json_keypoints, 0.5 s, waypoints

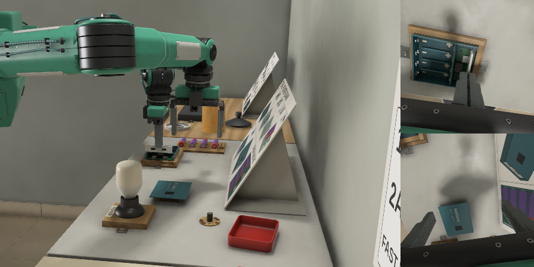R 594 -274 152, 0 0 -100, 92 -39 0, 110. L 531 -77 69, 0 1 -100, -38 -93 -1, 2. Camera 265 -1423 460, 27 93 -25, 96 -28 2
{"right": {"points": [594.4, -274.1, 272.0, 534.4, -249.1, 152.0, 654.2, -299.6, 152.0]}, "left": {"points": [531.6, -78.7, 189.0, 527.3, -87.5, 68.9, 535.5, -67.4, 69.1]}}

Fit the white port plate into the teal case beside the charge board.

{"right": {"points": [594.6, -273.9, 271.8, 534.5, -249.1, 151.8, 654.3, -299.5, 151.8]}, "left": {"points": [532.3, -84.9, 176.3, 528.9, -93.4, 56.2, 536.8, -74.7, 56.4]}}
